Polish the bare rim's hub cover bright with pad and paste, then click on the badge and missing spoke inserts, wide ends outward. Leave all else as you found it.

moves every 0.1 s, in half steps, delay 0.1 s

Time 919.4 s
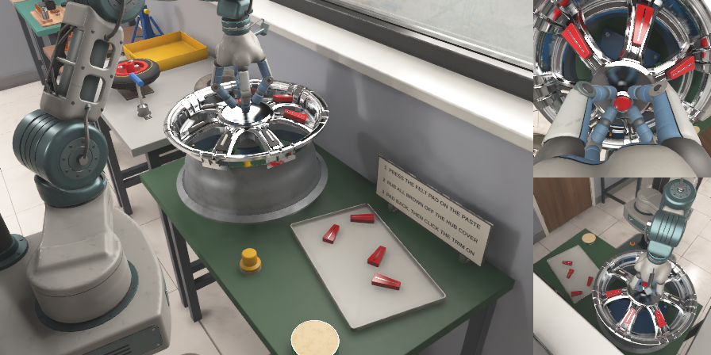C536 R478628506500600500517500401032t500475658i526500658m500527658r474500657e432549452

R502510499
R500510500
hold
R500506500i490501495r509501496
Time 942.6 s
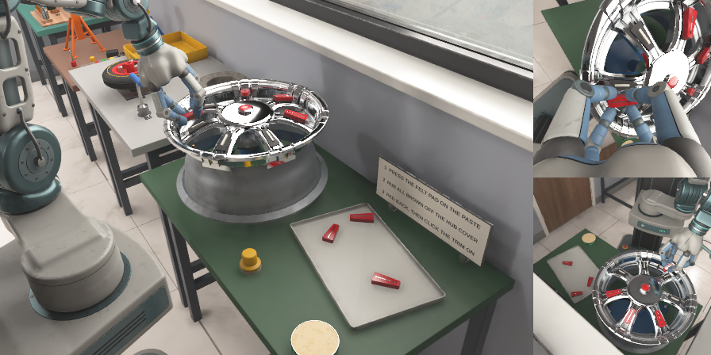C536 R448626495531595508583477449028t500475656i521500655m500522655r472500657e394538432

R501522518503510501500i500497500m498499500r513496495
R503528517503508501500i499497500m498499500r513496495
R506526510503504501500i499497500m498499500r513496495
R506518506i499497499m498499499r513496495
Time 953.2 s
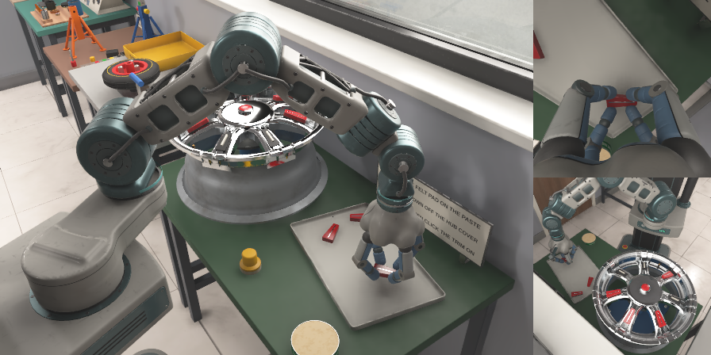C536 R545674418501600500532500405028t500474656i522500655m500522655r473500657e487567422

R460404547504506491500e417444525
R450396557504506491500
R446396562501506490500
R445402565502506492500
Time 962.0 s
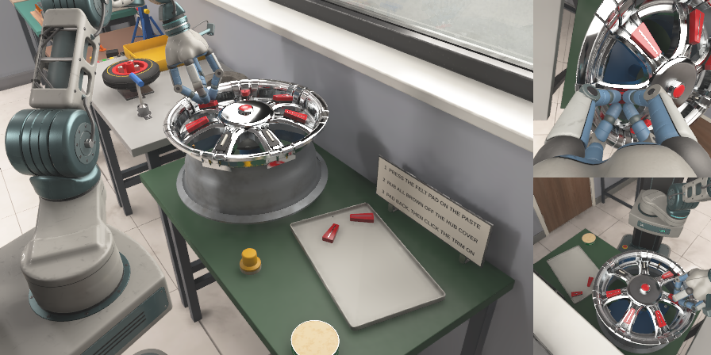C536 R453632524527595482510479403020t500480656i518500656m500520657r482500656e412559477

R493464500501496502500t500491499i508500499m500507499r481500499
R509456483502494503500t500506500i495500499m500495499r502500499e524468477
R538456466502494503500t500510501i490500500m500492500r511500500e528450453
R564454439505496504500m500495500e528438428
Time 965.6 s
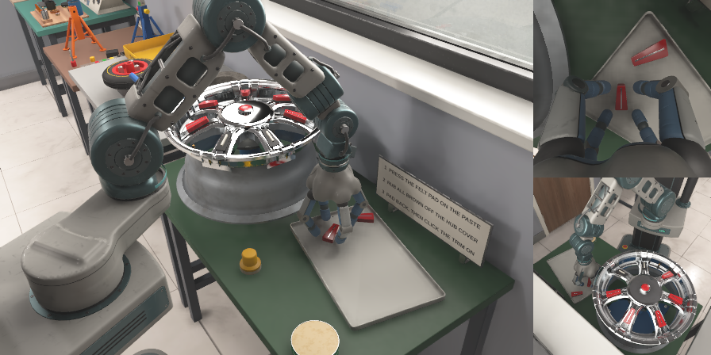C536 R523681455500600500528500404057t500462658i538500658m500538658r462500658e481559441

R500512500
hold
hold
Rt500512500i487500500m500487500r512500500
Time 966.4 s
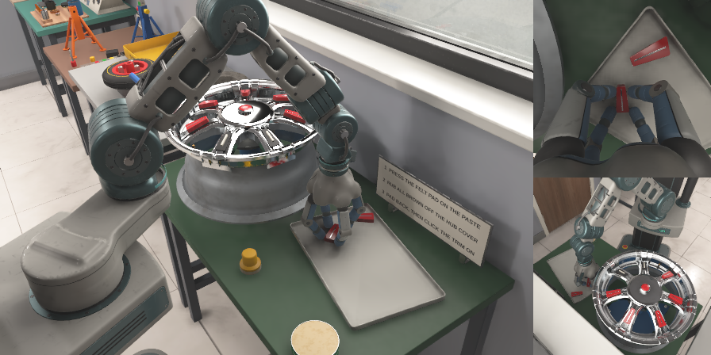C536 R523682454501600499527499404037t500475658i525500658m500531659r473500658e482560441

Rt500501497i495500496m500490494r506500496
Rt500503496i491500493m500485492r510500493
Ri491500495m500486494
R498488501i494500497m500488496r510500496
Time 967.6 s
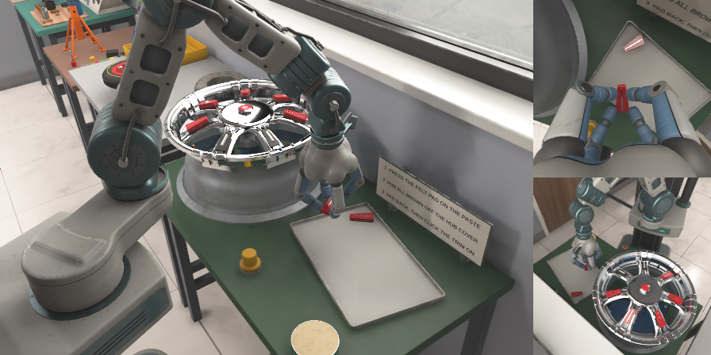C536 R520654447507599515518514403032t500477655i522500655m500529657r474500656e465544429

R444386496508508490500m499488495
R433394512507502491500i495499498m499488495
R422404525505496493500i495499498m499488495r511499495
R412420540503492494500i495499498m499489495r511499495
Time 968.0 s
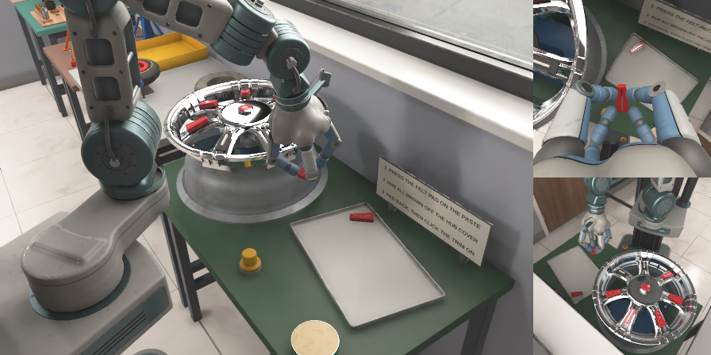C536 R508631447515596522515519403032t500477655i522500655m500529657r474500656e438537426

R403440552501486495500i495499498m499489495r511499495e383508510
R398464564501482497500i495499498m499489496r510499496
R397486574502482499500i494499498m499488496r510499496
R403504575503482501500i494499498m499488496r510499496
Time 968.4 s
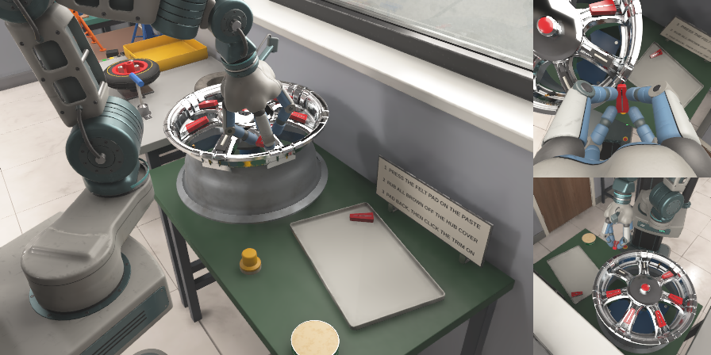C536 R487620459517595525526520405032t500477655i522500655m500529657r474500656e412538427

R409518574503482501500i494499498m499488496r511499496
R420524565503484501500i494499498m499488496r511499496
R437522551504488502500i494499497m499488495r511499495
R459516533503492501500i494499497m499488495r511499495
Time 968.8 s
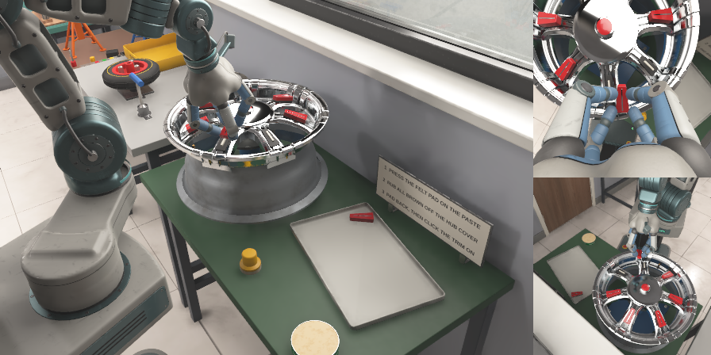C536 R468624474513595528537522410032t500477655i522500656m500529657r474500656e401539422

R481508516503496501500i494499497m498488495r511499495
Ri495499498m498489496r510499496
Ri495499498m498489496r510499496
Ri495499498m498489496r510499496
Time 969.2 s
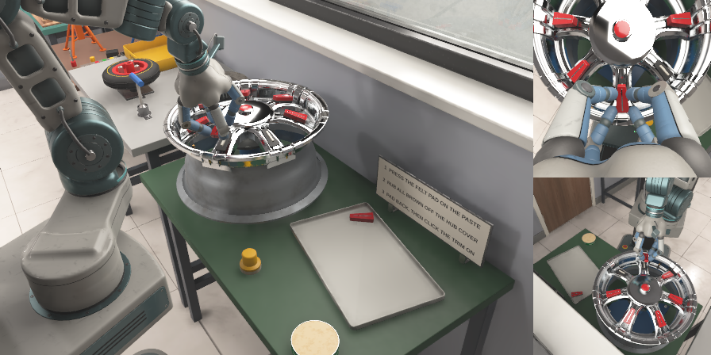C536 R466625476513595530539523411032t500477655i522500656m500529657r474500656e400539422

R502502499i495499498m498489496r511499495
R500510500i495499498m498489496r511499495e502496511
R501520502i495499498m498489496r511499495e505494513
R501528506i495499498m498489495r511499495e511492515
R504530507i495499498m498488495r511499495e515492514
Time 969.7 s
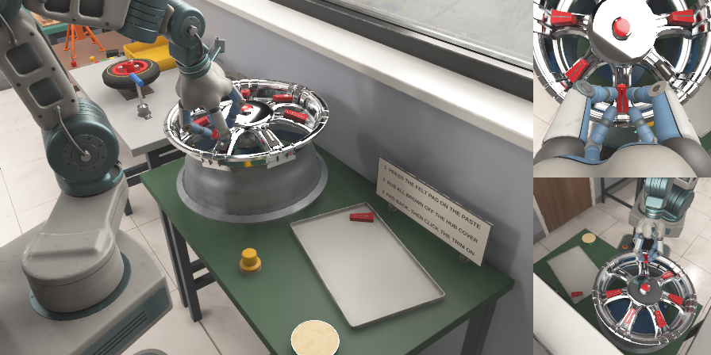C536 R465627476512595530539523411032t500477655i522500656m500529657r475500656e401538424

R501524506t500502499i497499498m498490496r509499496e514494512
R502518503t500501500i498499499m498492497r508499497e510498508
R502512503i498499499m498493497r507499497e507498508
R502510503i498498499m498493497r508499496e506498506
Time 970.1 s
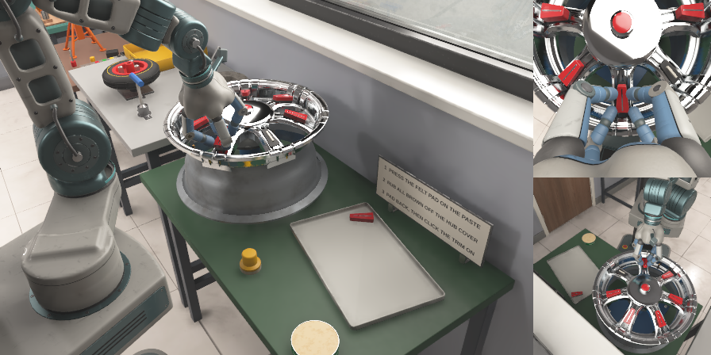C536 R466633478512595530539523411033t500477656i523500656m500529657r474500656e404537427

Ri498498500m498492498r508498497e503498505
Ri498498500m498492498r509498497
Ri497498499m498491497r508498496
Rt500502499i495498498m498490496r510498496
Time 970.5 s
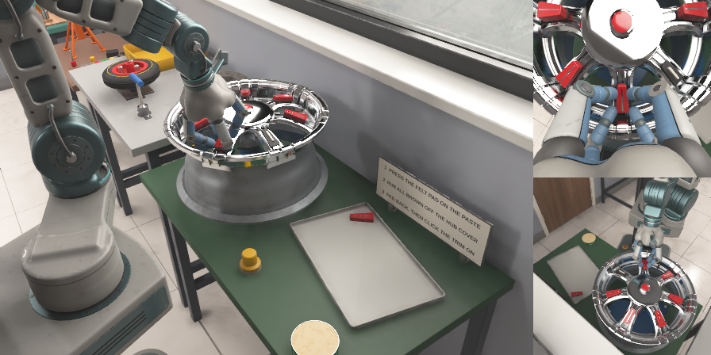C536 R466634478513595530539523411033t500477656i523500656m500529658r474500656e404536427

Rt500503499i494498498m498489496r511498496
Rt500502499i497499499m499494498r505499498
Rt500499500i501500500m500501500r500500501
Rt500497500i503500500m500503500r498500500
Rt500495500i505500500m500504500r496500500
Rt500489501i513500501m500509500r490500500
Rt500489501i512500501m500510500r488500500
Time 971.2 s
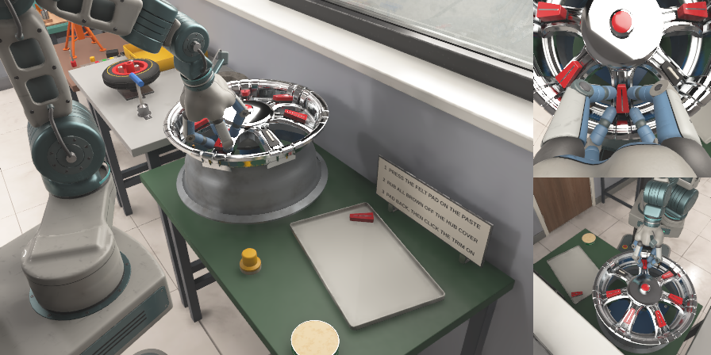C536 R466634478513595530539523411040t500473656i526500656m500532658r471500657e404537427

R500500500m500505500
Rt500496501m500501500r497500501
Rm500498500
hold
Ri501500500
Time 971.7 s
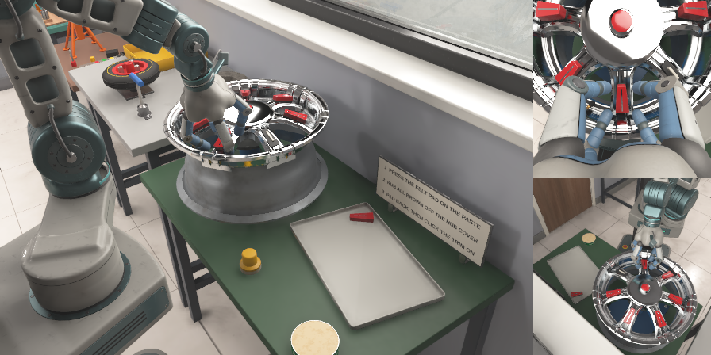C536 R466634478513595530539523411056t500463657i537500657m500538658r462500658e405537427

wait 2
R499492498
R497484495
R499482494
R500486496
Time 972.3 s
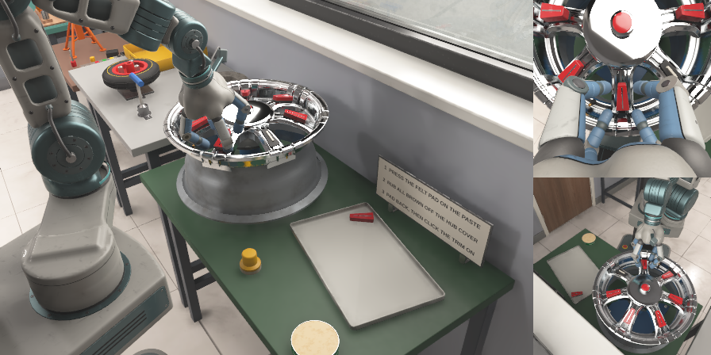C536 R466632477513595530539523411056t500463657i537500657m500538658r462500658e403537427

R501492497
hold
hold
hold
Rt500512500i489500500m500488500r513500500
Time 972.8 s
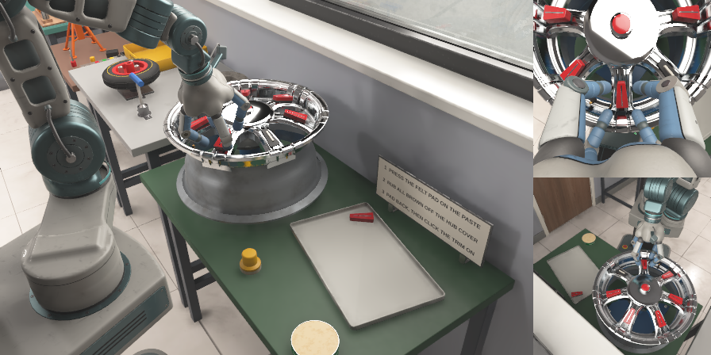C536 R466630477513595530539523411056t500463657i538500657m500538658r462500658e402537426

hold
Rt500512500i488500500m500487500r513500500
Rt500512500i488500500m500487500r513500500
Rt500508500i488500500m500489500r506500500
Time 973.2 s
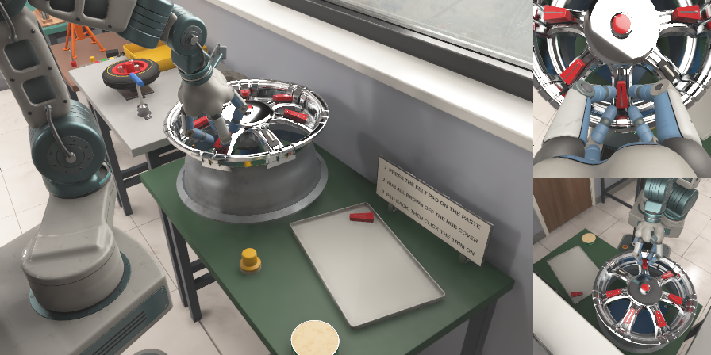C536 R466630477513595530539523411031t500475658i526500657m500525658r475500658e402537426

Ri495500500m500494500r506500500
Rt500503500i495500500m500496500r504500500
Rt500504498i496500498m500494497r507500497
Rt500502500i497500500m500498500r502500500
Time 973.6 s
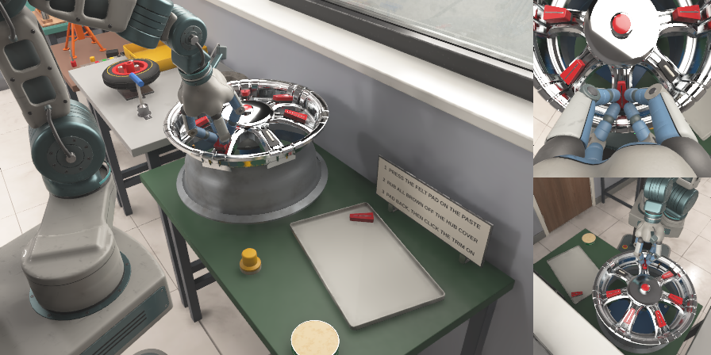C536 R466630477513595530539523411015t500483658i518500657m500517658r483500658e402537426

Rr501500500
Ri500500501r499500501
R501504502m500501500
R502508503
R502512503
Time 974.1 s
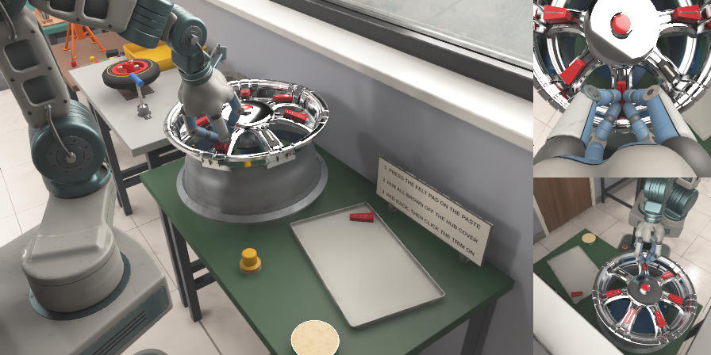C536 R466631477513595530539523411012t500484658i516500658m500515658r484500658e402537426

R503514505
R504520507
R504526507
R505532509
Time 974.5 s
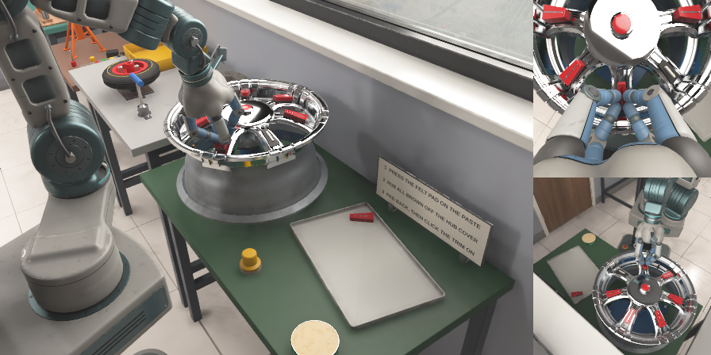C536 R466631477513594530539523411012t500485657i516500657m500515657r484500657e403536427

R505532509
hold
Rm500501501
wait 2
R502510503t500485500i515500500m500515501r486500501
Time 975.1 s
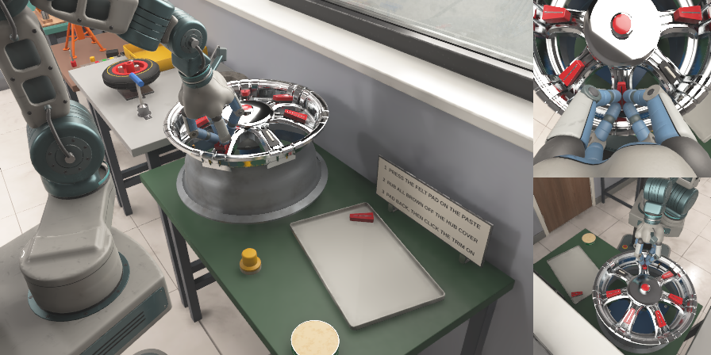C536 R466632477513594531539524411012t500485657i516500657m500515657r484500657e403537427

R500488496t500477500i527500500m500527501r473500501
R507464484t500471499i529500500m500531500r470500500
R518446471499502498500t500487500i513500500m500518500r482500500
R550454459499504498500t500498500i501500500m500502499r498500499
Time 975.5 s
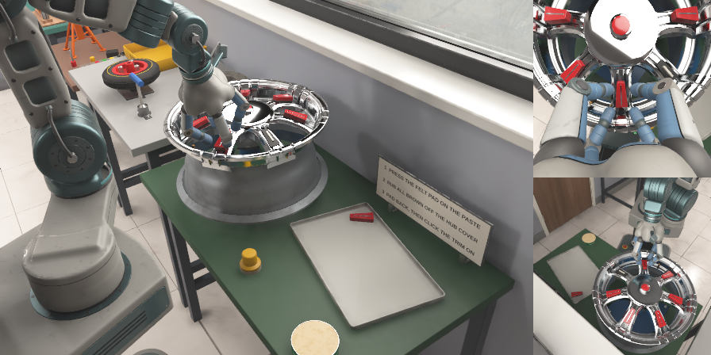C536 R467627475513595530539523411061t500460657i540500657m500540658r460500658e400537426

R579466449499506498500t500504501m500495500r505500500
R601480443i497500500
R608490444499502498500t500502500
R610502447500500500500
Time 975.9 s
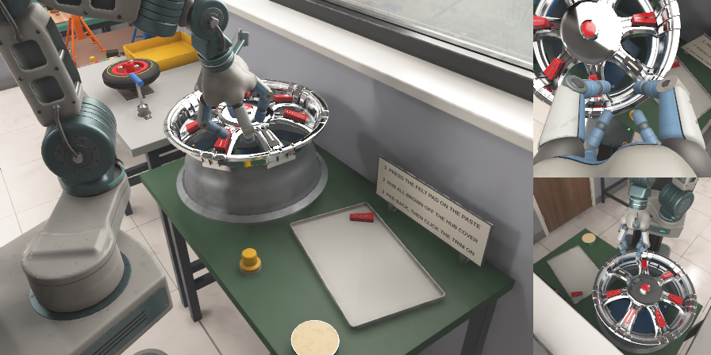C536 R481621466515595529536522409057t500462657i538500657m500539657r462500657e407537428

R611510449500498500500t500501500m500499500
R613524455501492502500
R610536463500488504500
R607554477500480507500e640526490
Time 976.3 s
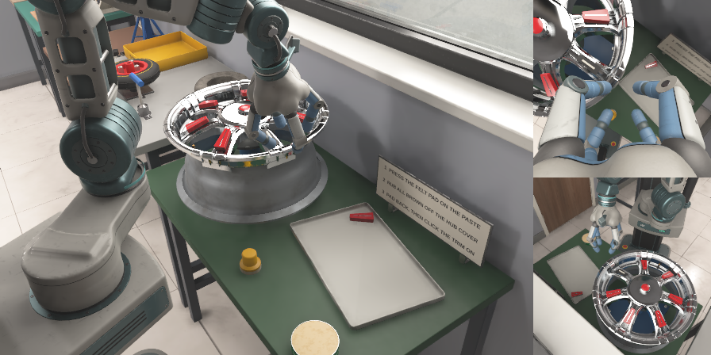C536 R504622456513595529538522410055t500463657i537500657m500537657r463500657e430537428

R598570489498474508500
R585586506497470511500
R576596518498464513500
R560602535496460514500
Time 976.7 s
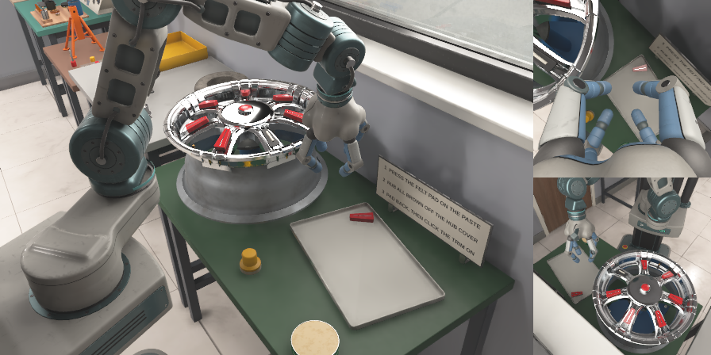C536 R527639453498596529554525420055t500463657i537500657m500537657r463500657e469548426

R544604548496458514500
R527598558495460512500
R515588561494462510500
R503568556495470507500
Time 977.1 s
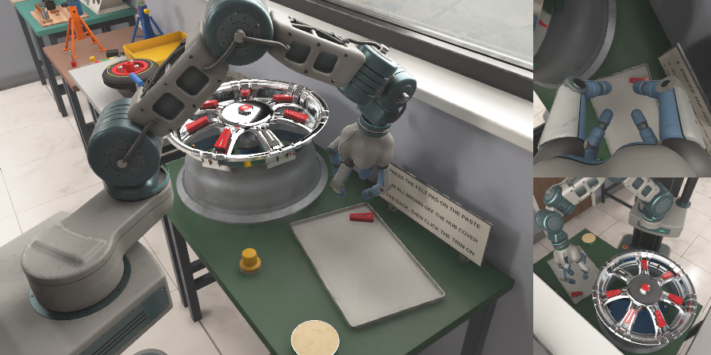C536 R534657461482596524570529435055t500463657i537500657m500537657r463500657e487561430

R498550545496478505500
R496526525498488501500
R497508511500496500500
hold
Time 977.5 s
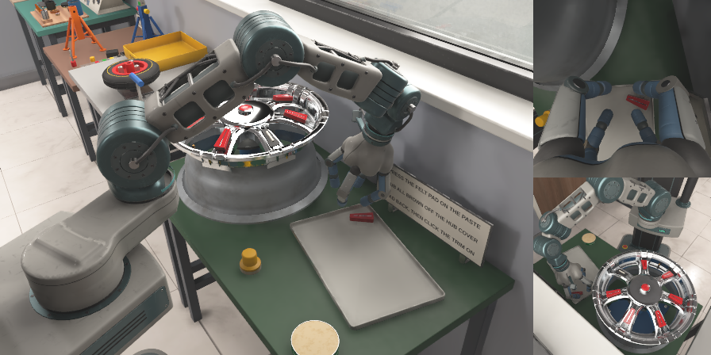C536 R534669470474595517579531447055t500463657i537500657m500537657r463500657e495571436

hold
R500500500
R500508500
R501522502
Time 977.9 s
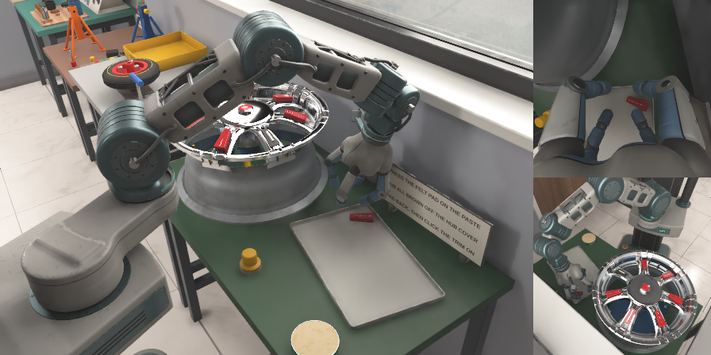C536 R534669470474595517579531447055t500463657i537500657m500537657r463500657e495572436

R501534502
R501534502
R500528500
R500522500
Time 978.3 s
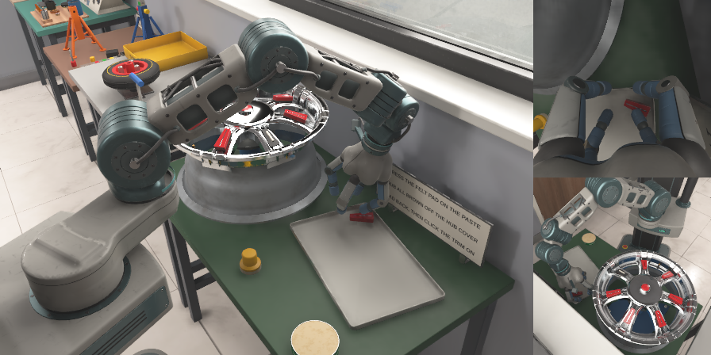C536 R535675470474595517579531447055t500463657i537500657m500537657r463500657e496574437

R500516500
hold
R497502495
R494502485m500502501
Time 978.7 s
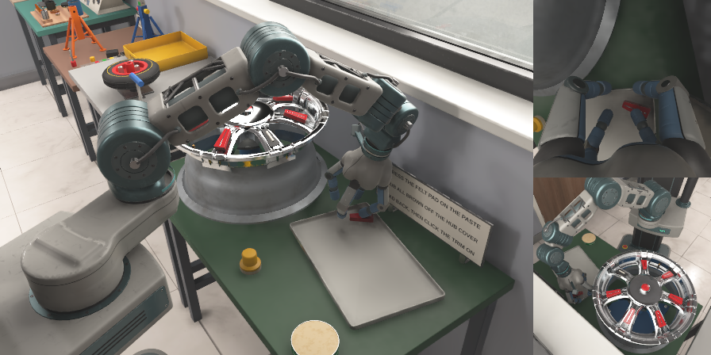C536 R535677470474595517579531447053t500463657i537500657m500535657r463500657e497576437

R490502476
R490502471m500503501
R491500477m500504502
hold
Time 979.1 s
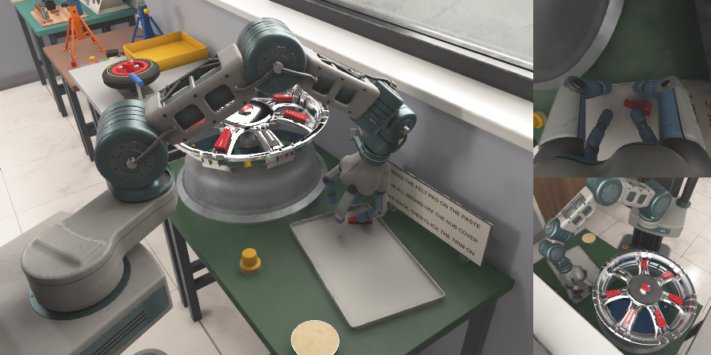C536 R533677465475595517579531447052t500463657i537500657m500535657r463500657e495573435

R498502497m500505502
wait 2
Rm500505501
Rm500506501
hold
Rm500506502
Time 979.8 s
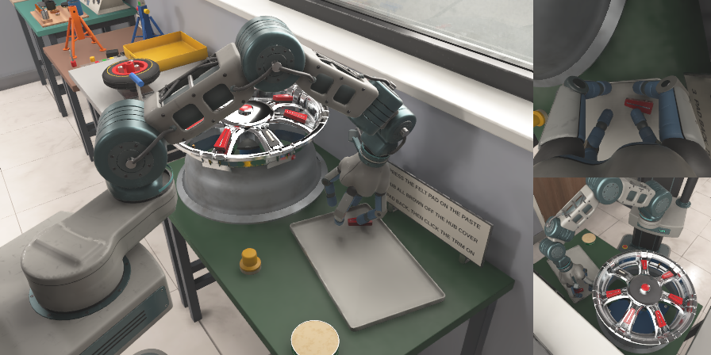C536 R533677465475595517579530447054t500463657i537500657m500536657r463500657e495573435

Rm500506502
Rm500506502
Rm500506502
hold
Rm500506502
hold
Rm500506502
hold
hold
Rm500506502
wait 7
Rm500506501
R502496499t500499500i501500500m500508501r499500500
R504482495
